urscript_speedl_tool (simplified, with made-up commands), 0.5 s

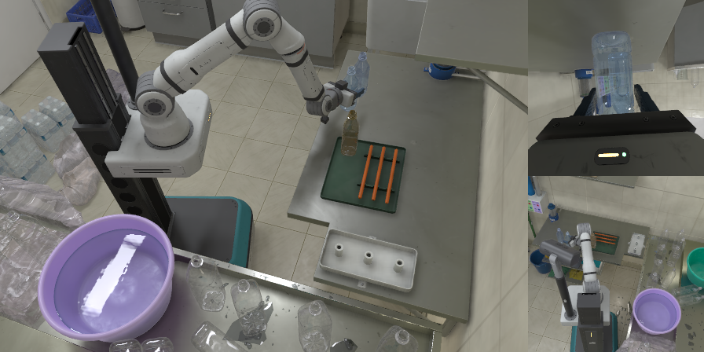R 237 1044 1230, 60 33 73, -77 1 63, 66. Camera 1892, -6 78 63, 100 8 0

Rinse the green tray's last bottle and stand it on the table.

speedl(in_tool([-0.039, 0.000, -0.057, 0.00, 0.00, 0.00]), a=5)
rq_move(103)
